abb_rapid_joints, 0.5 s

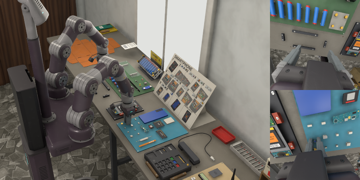R joints -26 20 50 83 0 26 25, 390 -28 14, 0 0 -100, 1 -100 0, 15. L joints 25 19 21 100 0 40 -25, 407 349 134, 0 0 -100, 0 -100 0, 94. Torso joints 679. Base. Camera -308 -1447 1354, 38 72 -58, 89 -46 0
T_ROB_R: MoveAbsJ [-26.0,20.1,50.4,83.4,0.0,26.1,25.3], vmax, fine, tool0;
T_ROB_R: g_MoveTo 15.3;
T_ROB_L: MoveAbsJ [24.6,19.1,21.4,99.9,-0.1,39.6,-24.6], vmax, fine, tool0;
T_ROB_L: g_MoveTo 94.0;
Set_torso [679.4];
Set_base [0.0,0.0,0.0];

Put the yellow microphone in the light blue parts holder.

T_ROB_R: MoveAbsJ [-25.9,18.7,49.9,84.2,0.0,27.2,25.2], vmax, fine, tool0;
T_ROB_L: MoveAbsJ [24.7,19.0,21.4,99.9,-0.1,39.6,-24.6], vmax, fine, tool0;
Set_base [0.0,-0.1,0.0];
